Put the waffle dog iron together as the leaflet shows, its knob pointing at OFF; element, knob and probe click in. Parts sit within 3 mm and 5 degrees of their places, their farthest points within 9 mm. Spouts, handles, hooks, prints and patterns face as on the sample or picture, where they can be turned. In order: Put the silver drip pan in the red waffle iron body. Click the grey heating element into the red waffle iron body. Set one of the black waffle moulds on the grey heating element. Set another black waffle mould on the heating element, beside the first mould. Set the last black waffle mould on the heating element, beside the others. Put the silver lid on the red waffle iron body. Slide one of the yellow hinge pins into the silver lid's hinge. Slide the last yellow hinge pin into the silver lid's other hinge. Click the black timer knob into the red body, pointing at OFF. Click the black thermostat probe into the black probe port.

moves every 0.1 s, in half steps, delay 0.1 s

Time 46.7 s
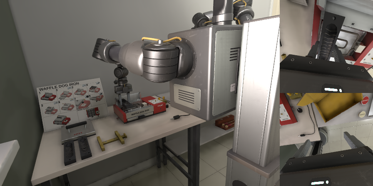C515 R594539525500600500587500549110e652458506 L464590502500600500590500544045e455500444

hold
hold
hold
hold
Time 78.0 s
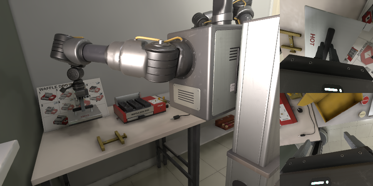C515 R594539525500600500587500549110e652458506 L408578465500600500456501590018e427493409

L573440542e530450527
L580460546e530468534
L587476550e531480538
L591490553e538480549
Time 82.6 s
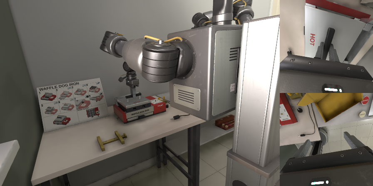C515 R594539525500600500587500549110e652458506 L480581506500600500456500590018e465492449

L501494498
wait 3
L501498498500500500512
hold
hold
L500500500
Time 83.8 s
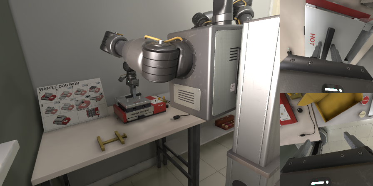C515 R594539525500600500587500549110e652458506 L480581506500600500456500590030e465492449

L500494500
L500484500
L502468501
L503456503500500500504
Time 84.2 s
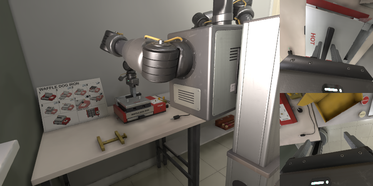C515 R594539525500600500587500549110e652458506 L480579506500600500456500590030e465492449

L512454508501506498500
L521460514503516497500
L527478520507536496500
L530492525514554494500
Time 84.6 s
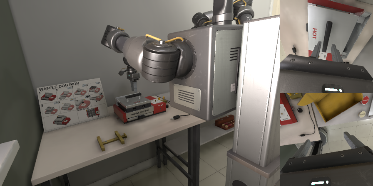C515 R594539525500600500587500549110e652458506 L482571508502600501461500592034e467486449

L533502528517564492500
L531502528521566493500
L534502527523566494500
L534500527524566497500e492494493
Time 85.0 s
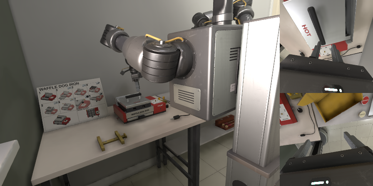C515 R594539525500600500587500549110e652458506 L490570514510599512509487599034e467485448

L534502527525566499500e495496496
L534502527527566501500e495496496
L533502528529566502500
L533500528528564504500
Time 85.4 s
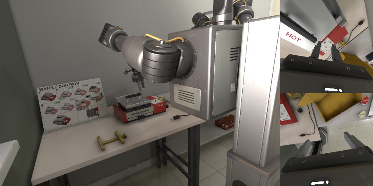C515 R594539525500600500587500549110e652458506 L496570520517596522548473583034e465484447

L534500527529564506500
L534500527533562508500
L534500527535562510500
L532500526534560512500
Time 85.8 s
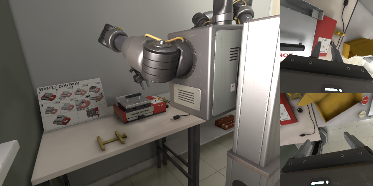C515 R594539525500600500587500549110e652458506 L504571526527590533584461539034e465485447

L534500527536560513500
L533502528537560515500
L533500528541558518500
L534500527541556518500
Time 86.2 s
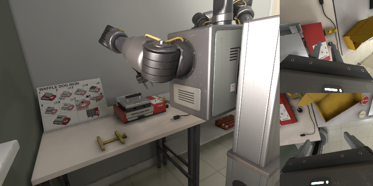C515 R594539525500600500587500549110e652458506 L511571531534585541594465495034e465487448

L535502525541552518500e502518507
L534506527538548519500e505524510
L537518530534542518500e514534517
L539534532529532515500e517548520
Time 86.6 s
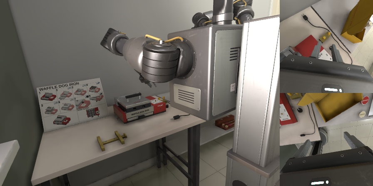C515 R594539525500600500587500549110e652458506 L519572538541575551585489448034e467490450

L541552533520520510500e526560524
L544564534511512505500e540566528
L546574534506506502500e550572529
L544572534e547584526
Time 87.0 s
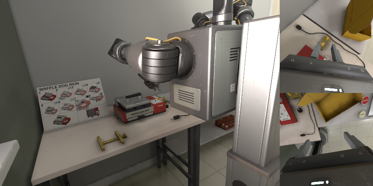C515 R594539525500600500587500549110e652458506 L528583545544572554577501436034e473502455

L532556526e539568517
L518536518e530540511
L509518511e519522506
L507508506
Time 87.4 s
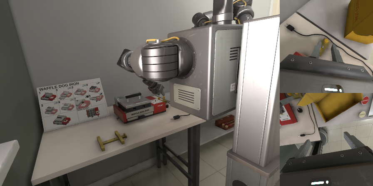C515 R594539525500600500587500549110e652458506 L534594550544571555577501436034e482515459

L501502504
hold
hold
hold
L501504502
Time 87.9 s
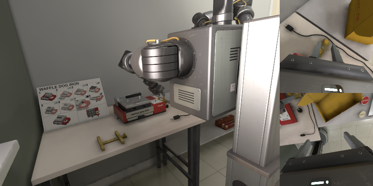C515 R594539525500600500587500549110e652458506 L534595551544571555577501436034e483517459

L507510506
L513518512499500502500
L515522519e532538505
L517526521e538542505
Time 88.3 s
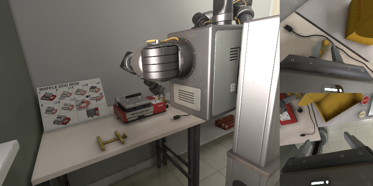C515 R594539525500600500587500549110e652458506 L536597552544571555577502436034e486519460

L515526519
L512518516
L508510509
L503504503
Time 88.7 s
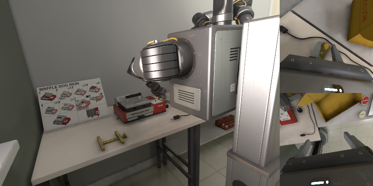C515 R594539525500600500587500549110e652458506 L539602556544572554577502436034e494527461

hold
hold
L500500500500500500466
hold
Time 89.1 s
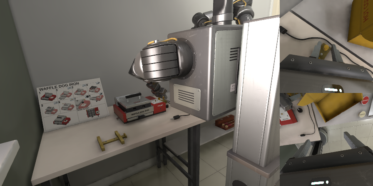C515 R594539525500600500587500549110e652458506 L539602557544572555577502436034e495527461

hold
hold
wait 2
L500492500
L500482500
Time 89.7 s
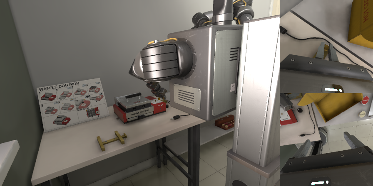C515 R594539525500600500587500549110e652458506 L539603557544572555577502436014e495528461

L500464500
L501446498
L500422500
L497410497498498499500
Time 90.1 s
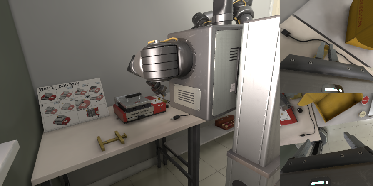C515 R594539525500600500587500549110e652458506 L539595557543572555577502436014e493522461

L483410493495492494500
L468422487491486487500
L448444479487476480500
L429464473481468472500
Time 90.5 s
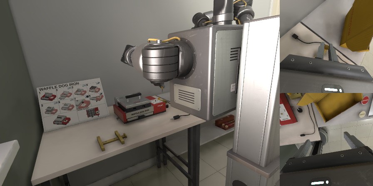C515 R594539525499600500587501549110e652458506 L536578555543571555581497441014e485509460

L410480466477460464500
L401492461474454461500
L395498459472452459500
L397500460472454459500
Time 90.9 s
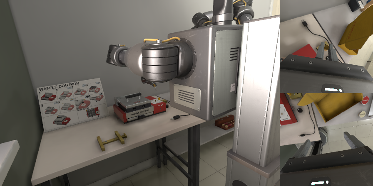C515 R594539525500600500587501549110e652458506 L521573550544570556589473464014e466508452

L395502459472454459500
L397500460472454459500
L397500460471452458500e435516444
L395500459471452456500e440512441
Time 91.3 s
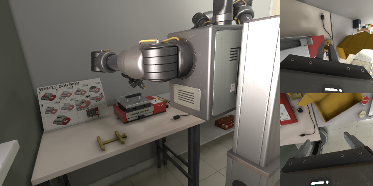C515 R594539525500600500587500549110e652458506 L497572540545568558580440507014e448513440

L397500460471454456500e448518443
L397500460471456456500
L396500457471454456500
L395498459471454456500
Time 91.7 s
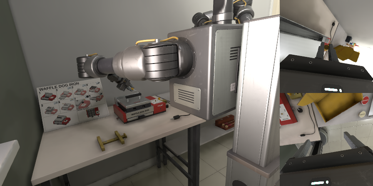C515 R594539525500600500587500549110e652458506 L475572532547566560548425545014e437517428

L395500459471456456500
L395500459471456456500
L399500460471458456500
L403504461471460458500
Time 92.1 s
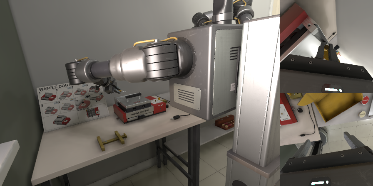C515 R594539525500600500587500549110e652458506 L452572523547563561504429570014e430520418

L416520467475466464500
L434540475481472472500
L460562486489482482500
L481576494494490492500
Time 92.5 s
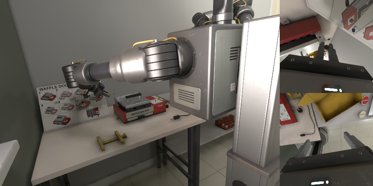C515 R594539525500600500587500549110e652458506 L434576516548561562468446578014e429523415

L498566499
L507542504
L509520505
L506508502
